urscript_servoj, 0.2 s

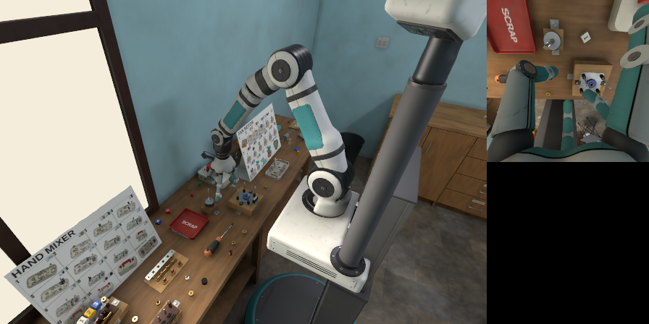R joints 6 25 121 -1 34 136, 502 -46 176, 0 -1 -100, -78 -63 1, 60, tips 0 -38 146, 113 -36 129, 22 31 146, -22 31 146, -112 -37 129. Torso joints 742. Base. Camera -15 674 958, 40 -69 -60, -86 -51 2
servoj([0.1006, 0.4380, 2.1116, -0.0171, 0.5904, 2.3734])
rq_move(158)
set_thumb([0.000, -0.038, 0.146])
set_index([0.113, -0.036, 0.129])
set_middle([0.022, 0.031, 0.146])
set_ring([-0.022, 0.031, 0.146])
set_little([-0.112, -0.037, 0.129])
set_torso([0.742])
set_base([0.000, 0.000, 0.0000])

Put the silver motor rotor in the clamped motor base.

servoj([0.0370, 0.5087, 1.9869, -0.0003, 0.6434, 2.2684])
set_thumb([0.000, -0.037, 0.146])
set_index([0.112, -0.036, 0.130])
set_middle([0.022, 0.030, 0.146])
set_ring([-0.022, 0.030, 0.146])
set_little([-0.112, -0.036, 0.130])
set_base([0.000, 0.000, 0.0002])
